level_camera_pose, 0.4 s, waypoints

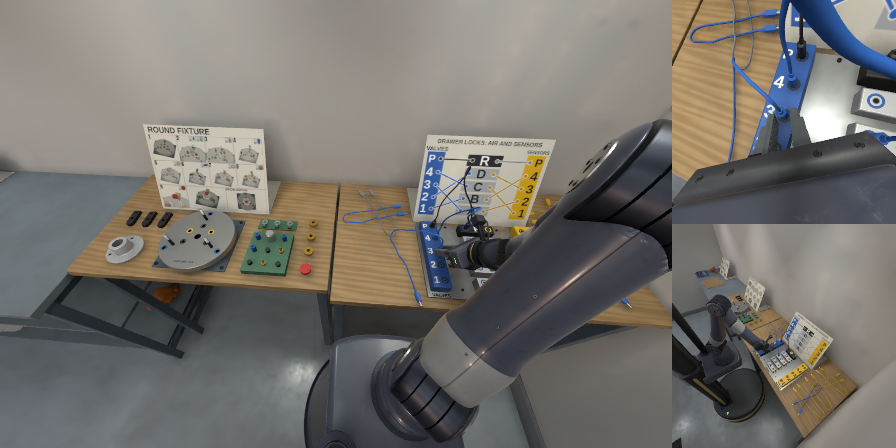R 329 604 384, -27 78 56, 90 0 44, 20. Base. Camera 662, 0 78 63, 100 0 0
R582651346473578556590500544020 B500500500

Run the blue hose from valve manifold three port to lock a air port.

R583648345473579556590500543020
